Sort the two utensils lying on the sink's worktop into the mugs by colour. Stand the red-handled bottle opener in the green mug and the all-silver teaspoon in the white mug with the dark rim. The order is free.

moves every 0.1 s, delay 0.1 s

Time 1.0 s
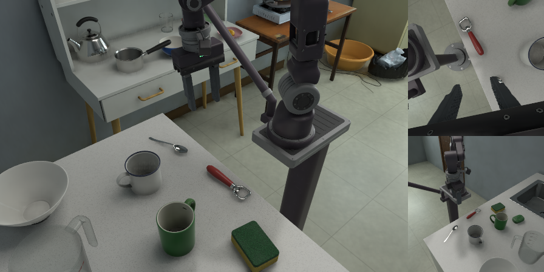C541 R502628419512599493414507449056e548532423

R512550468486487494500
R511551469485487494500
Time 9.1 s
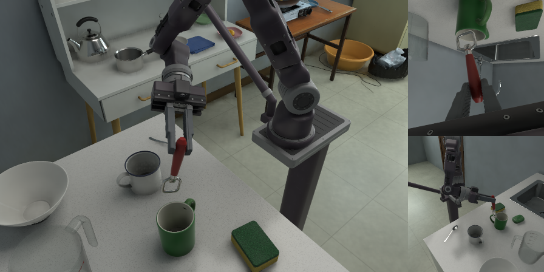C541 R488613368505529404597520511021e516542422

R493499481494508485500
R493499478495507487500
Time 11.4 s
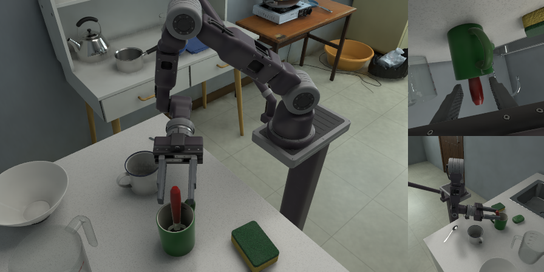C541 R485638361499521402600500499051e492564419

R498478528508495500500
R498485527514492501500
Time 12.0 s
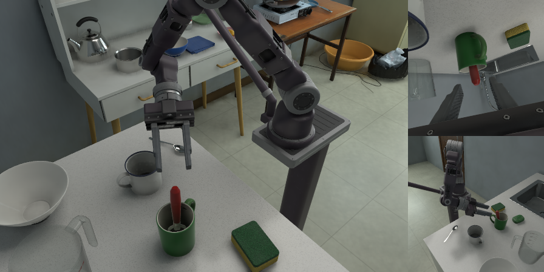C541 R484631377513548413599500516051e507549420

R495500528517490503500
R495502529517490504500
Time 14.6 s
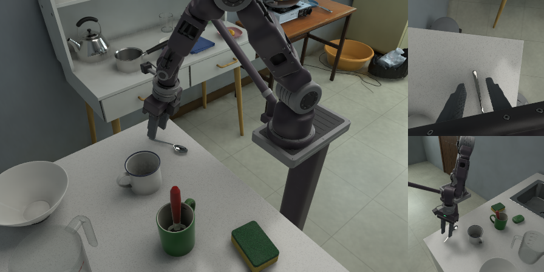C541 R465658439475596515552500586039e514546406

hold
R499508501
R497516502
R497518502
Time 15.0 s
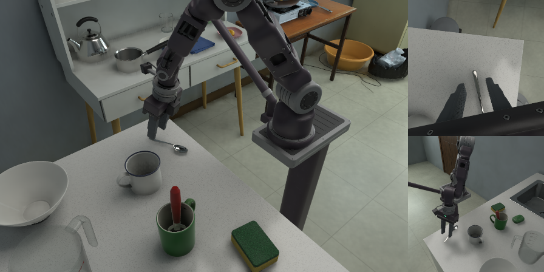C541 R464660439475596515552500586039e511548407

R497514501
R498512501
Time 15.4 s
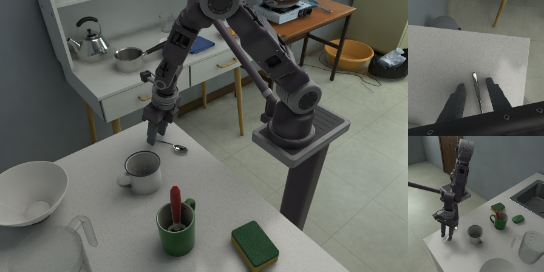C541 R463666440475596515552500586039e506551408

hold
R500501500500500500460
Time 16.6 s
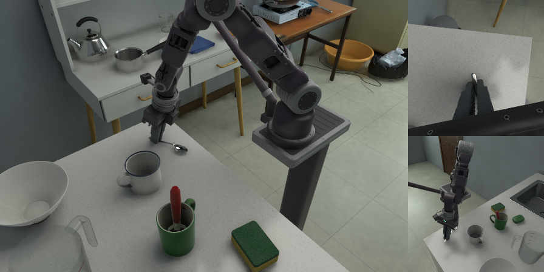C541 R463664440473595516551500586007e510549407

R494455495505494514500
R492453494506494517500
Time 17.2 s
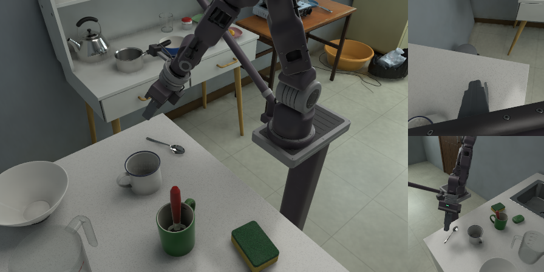C541 R460640436448583519541506591000e530539402

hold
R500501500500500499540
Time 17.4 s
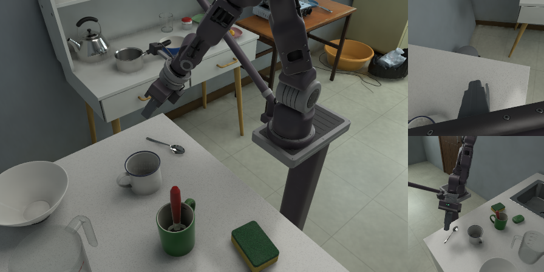C541 R459640436447583519541506591000e530539402

R501503501503502495500
R503505502506503491500
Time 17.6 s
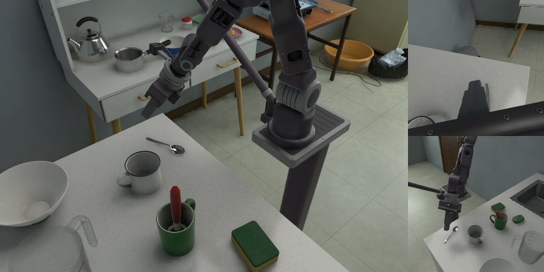C541 R459641436448583519541505591000e530540400

R504506503507504486500
R505507503506505483500
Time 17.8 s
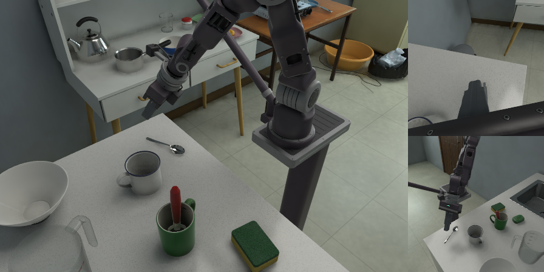C541 R460642437455586524544497590014e528543394

R505507502504505481500
R506508501502504480500
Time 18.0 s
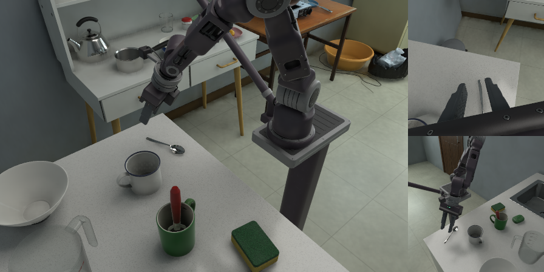C541 R461643437467590529546488588040e524546391

R506508501497503481500
R505508500493503482500
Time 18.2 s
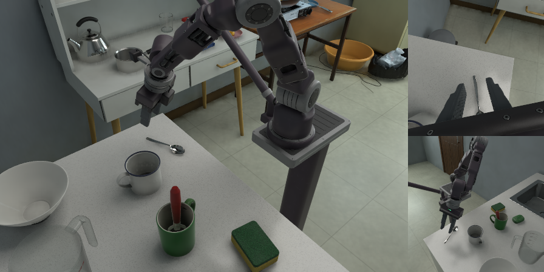C541 R462645437480593531546481587040e519549391

R505509499489503484500
R504510497486503487500
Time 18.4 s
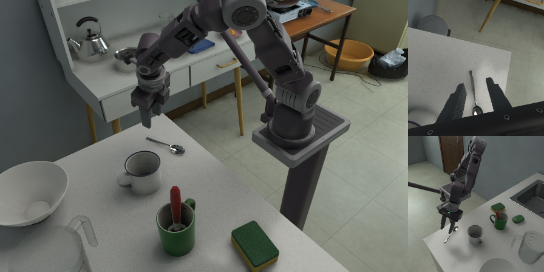C541 R463646437492596526546480587040e513550396

R503511497483502493500
R501512497481502499500
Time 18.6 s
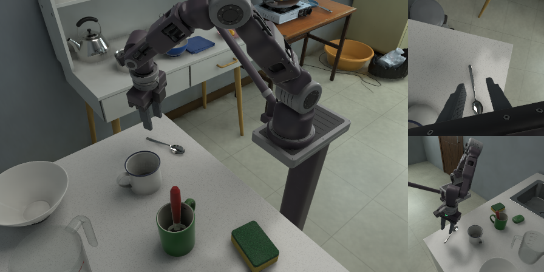C541 R464649437501599516546485588040e509551402

R499512497484501508500
R497512498490502514500
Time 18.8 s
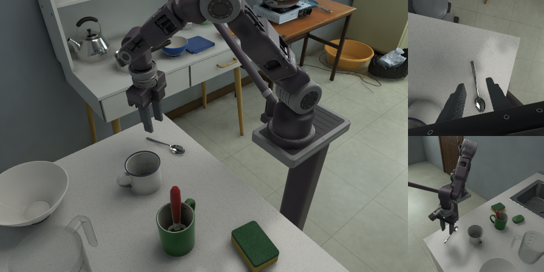C541 R464651436501600503547497588040e508549409

R497512501499502517500
R498512504507503516500
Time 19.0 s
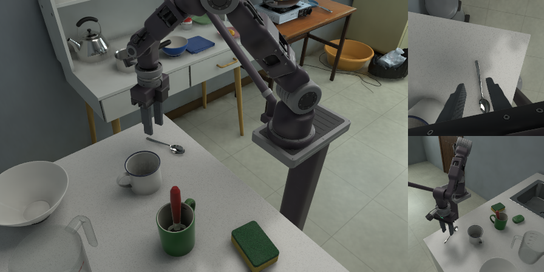C541 R463654436490599498548507587040e510547411

R499511506512503512500
R500509505513502507500
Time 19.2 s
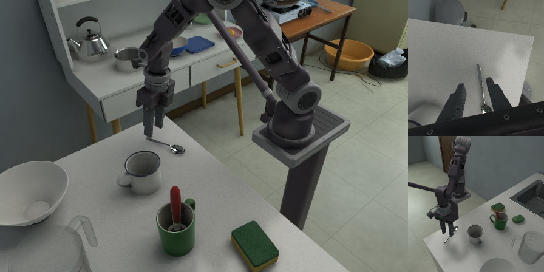C541 R463656437479598504549507587040e512547408

R500506503510501503500
R500502501
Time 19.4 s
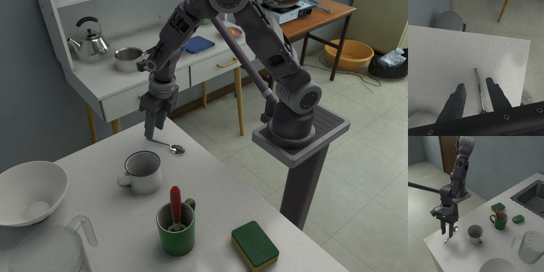C541 R463658438475596513550502587040e512548403

hold
hold
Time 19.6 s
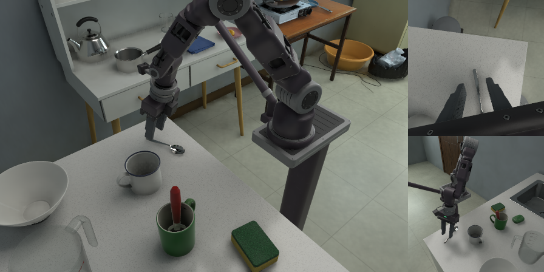C541 R463658438475596515550500586040e512549402

R498508501
R496516502
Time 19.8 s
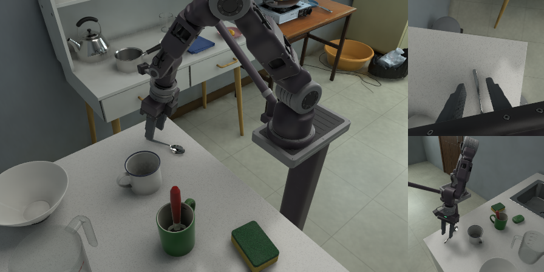C541 R463658438475596515550500587040e511549402

R496518503
R497515502
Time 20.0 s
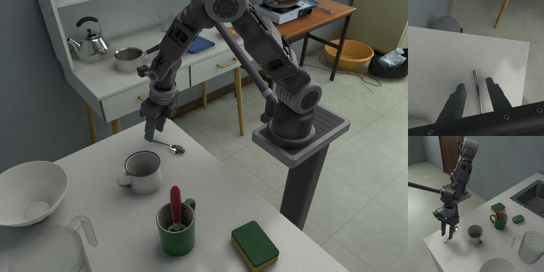C541 R462662439475596515550499586040e508551403

R498512501
R498511501
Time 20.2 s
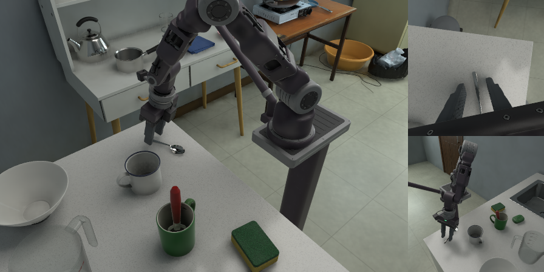C541 R462665439475596515550499586040e506553404

hold
R499503500
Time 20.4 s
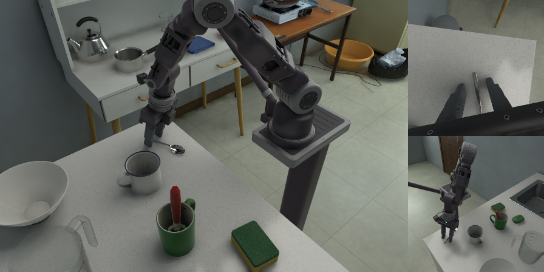C541 R461667439475596515550500586040e505553405

hold
R500501500500500501460
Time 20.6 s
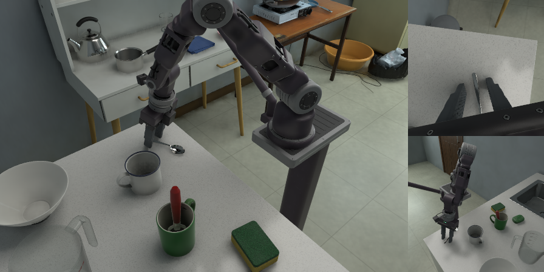C541 R461667439475596515550500587040e505553405

hold
hold
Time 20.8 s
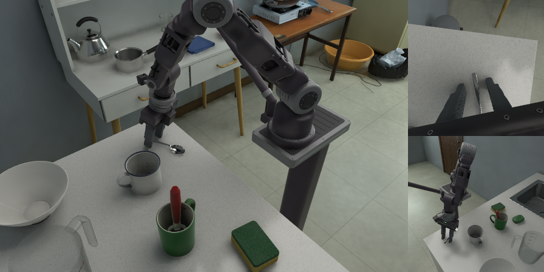C541 R461667439474595515550500587040e505553405

hold
hold
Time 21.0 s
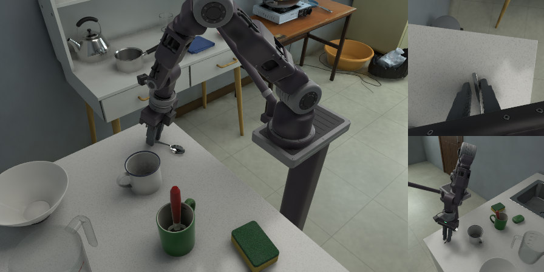C541 R461667439474595515550500586007e505553405

hold
R500503500
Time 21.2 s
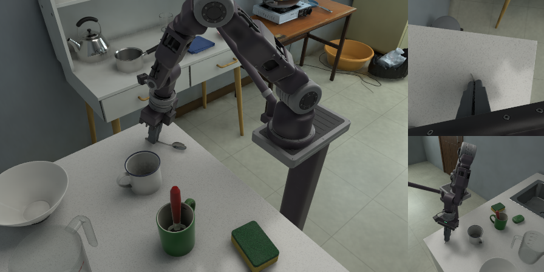C541 R461666439474595515550500587001e505553405

hold
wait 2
R499489499500500502500
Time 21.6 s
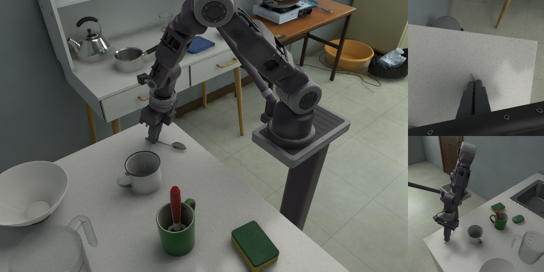C541 R461666439474595515550500587001e505553405

R498475497501499505500
R495460496503496510500
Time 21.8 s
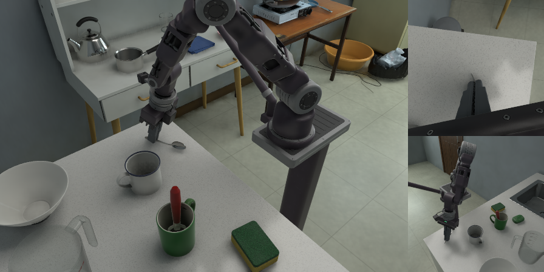C541 R461662439471595515549501587001e509550405

R494455495505494515500
R492452493506494518500
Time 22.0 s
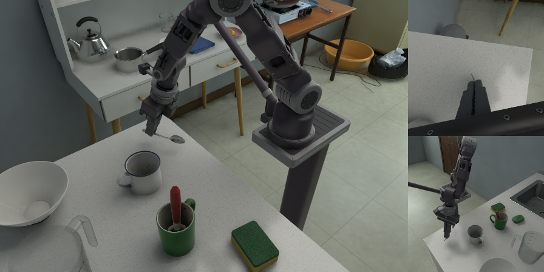C541 R460653438461591516546503589001e517545404

R491453492506494518500
R490454490507494518500
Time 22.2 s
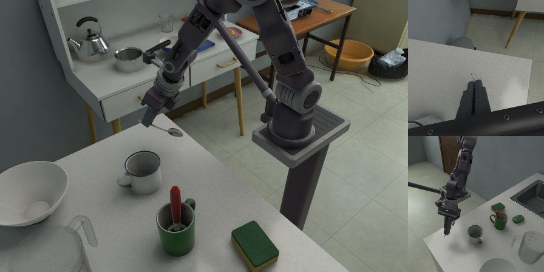C541 R458644436450585518541505591001e526541402

R488455489507495519500
R486458486507495519500
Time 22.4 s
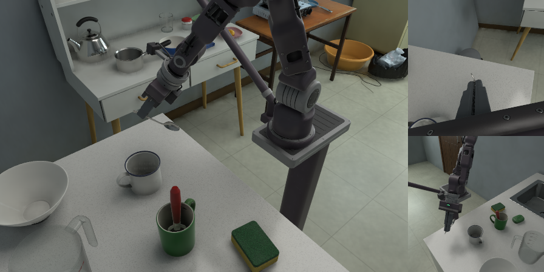C541 R456635434439577520537506593001e533539400

R483462483507496519500
R479470478507496519500
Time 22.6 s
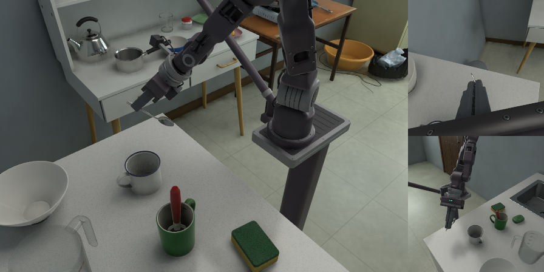C541 R453627431430568521534506594001e538538397

R476479474508496520500
R478487470508496520500
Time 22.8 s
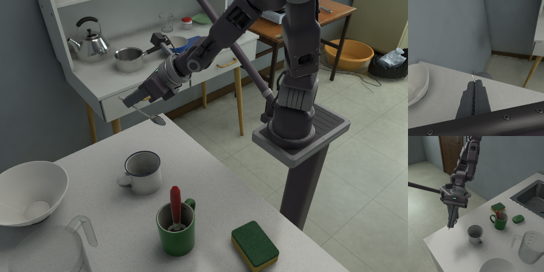C541 R448623426421557522531505595001e539540392

R483492467507497519500
R490495465507497519500
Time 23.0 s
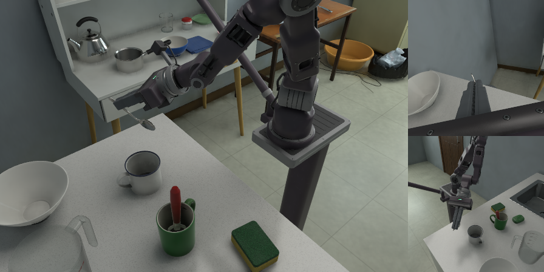C541 R444621419413544523528504596001e537544385

R498496465507498519500
R505495466507498519500
